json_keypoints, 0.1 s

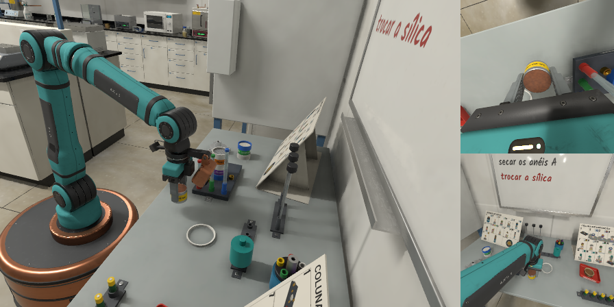R 614 -195 70, 0 0 -100, 7 100 0, 49. Camera 855 -831 588, -12 87 -49, 98 18 7
{"arm": {"points": [614.3, -194.9, 189.7, 611.8, -229.2, 69.6, 617.0, -159.9, 69.8]}}

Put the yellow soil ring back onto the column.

{"arm": {"points": [614.1, -194.4, 253.5, 611.9, -226.3, 133.4, 616.7, -162.0, 133.6]}}
